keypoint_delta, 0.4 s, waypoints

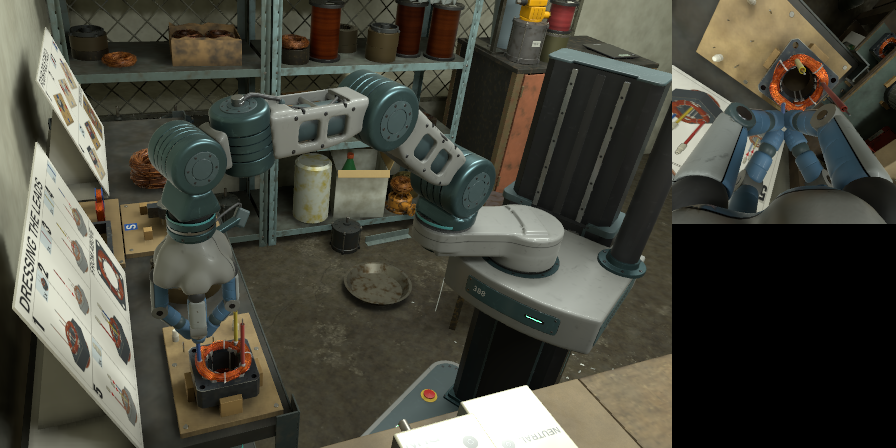R -149 562 603, 0 100 0, 25 0 -97, 2, tips 0 -10 156, 10 0 157, 0 10 157, -11 0 157. Base. Camera 704, 4 53 85, 100 -8 0

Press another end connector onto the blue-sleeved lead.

R499498499501499497499499505t500525483i461500467m500462468r539500468 B500500500
